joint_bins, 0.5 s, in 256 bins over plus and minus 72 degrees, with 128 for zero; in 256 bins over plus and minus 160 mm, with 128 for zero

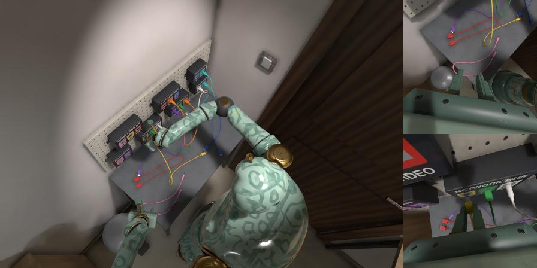R joints 93 20 -100 92 83 -87 107, 576 -70 1007, 50 -3 -87, -5 -100 0, 14. L joints 99 69 -114 135 85 -52 24, 371 188 992, 24 -44 -87, -87 -50 1, 30. Torso joints 378. Base. Camera 170 260 2103, 19 -42 -89, -80 -58 11

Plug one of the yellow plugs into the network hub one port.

127 127 129 123 128 130 124 1 128 128 128 128 128 128 128 70 128 128 128 128
